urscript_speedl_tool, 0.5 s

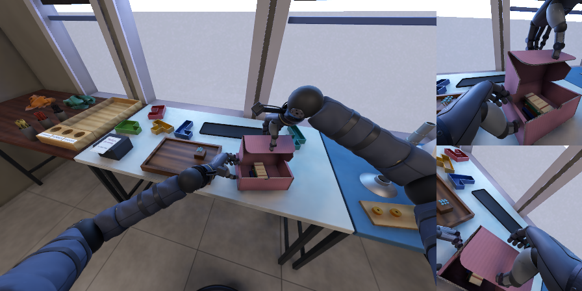R 184 349 438, 0 100 1, -1 -1 100, 70, tips 15 3 124, 21 88 125, 4 89 125, -12 89 122, -26 88 110. L 72 472 402, 68 72 16, -11 32 -94, 44, tips 15 -17 124, 21 -76 126, 4 -77 125, -13 -77 121, -27 -79 109. Base. Head 4 41. Camera 557, 0 65 76, 100 0 0

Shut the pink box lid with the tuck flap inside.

speedl(in_tool([0.000, -0.033, 0.091, 0.00, 0.00, 0.00]), a=5) # right
rq_move(72) # right
set_thumb([0.000, 0.003, 0.001]) # right
set_index([0.000, 0.000, 0.000]) # right
set_middle([0.000, 0.000, 0.000]) # right
set_ring([0.000, 0.000, 0.000]) # right
set_little([0.000, 0.000, 0.000]) # right
speedl(in_tool([0.000, 0.000, 0.000, 0.00, 0.00, 0.00]), a=5) # left
rq_move(138) # left
set_thumb([0.000, 0.000, 0.000]) # left
set_index([0.000, 0.000, 0.000]) # left
set_middle([0.000, 0.000, 0.000]) # left
set_ring([0.000, 0.000, 0.000]) # left
set_little([0.000, 0.000, 0.000]) # left
set_base([0.000, 0.000, 0.000])
set_head([0.00, 0.00])
